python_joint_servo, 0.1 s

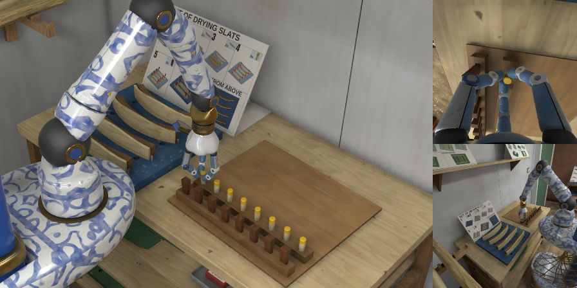R joints 10 38 4 120 -4 25 21, 442 -39 68, -3 2 -100, 91 -40 -4, 11, tips 0 -10 144, 14 5 146, -14 6 146. Torso joints 560. Base. Camera -571 -1032 1240, 59 54 -60, 69 -73 2
arm.servo_j([0.180, 0.660, 0.077, 2.089, -0.066, 0.428, 0.359])
arm.gripper.move(0.011)
arm.move_thumb(0.000, -0.010, 0.144)
arm.move_index(0.014, 0.005, 0.146)
arm.move_middle(-0.014, 0.006, 0.146)
torso.move(0.560)
base.move(0.000, 0.000, 0.000)

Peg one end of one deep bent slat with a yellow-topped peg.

arm.servo_j([0.182, 0.639, 0.079, 2.093, -0.064, 0.446, 0.358])
arm.gripper.move(0.000)
arm.move_thumb(0.000, -0.011, 0.144)
arm.move_index(0.008, 0.005, 0.143)
arm.move_middle(-0.008, 0.005, 0.143)
